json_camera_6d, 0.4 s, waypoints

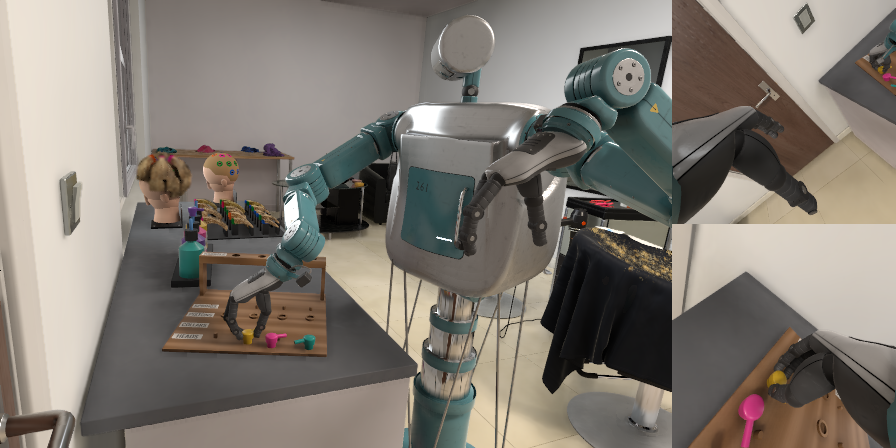R -181 223 911, -6 97 24, -99 -4 -12, 17, tips 15 32 124, 24 64 125, 7 64 125. L 211 19 551, -6 97 24, 93 -3 36, 96, tips 15 12 123, 21 -106 124, 4 -106 125. Base. Camera 476, 6 -97 -24
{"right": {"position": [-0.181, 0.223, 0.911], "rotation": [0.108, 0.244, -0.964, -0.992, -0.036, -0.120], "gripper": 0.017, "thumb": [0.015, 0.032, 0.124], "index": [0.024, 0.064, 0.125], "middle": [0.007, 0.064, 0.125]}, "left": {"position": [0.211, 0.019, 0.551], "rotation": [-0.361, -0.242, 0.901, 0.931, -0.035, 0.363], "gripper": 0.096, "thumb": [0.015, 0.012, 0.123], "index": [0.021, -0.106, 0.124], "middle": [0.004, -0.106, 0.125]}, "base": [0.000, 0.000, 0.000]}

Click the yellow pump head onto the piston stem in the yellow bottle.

{"right": {"position": [-0.233, 0.101, 1.000], "rotation": [-0.056, 0.232, -0.971, -0.996, -0.074, 0.039], "gripper": 0.002, "thumb": [0.017, 0.048, 0.119], "index": [0.023, 0.057, 0.123], "middle": [0.006, 0.057, 0.122]}, "left": {"position": [0.211, 0.019, 0.550], "rotation": [-0.361, -0.242, 0.901, 0.931, -0.035, 0.363], "gripper": 0.096, "thumb": [0.015, 0.012, 0.123], "index": [0.021, -0.106, 0.124], "middle": [0.004, -0.106, 0.125]}, "base": [0.000, 0.000, 0.000]}
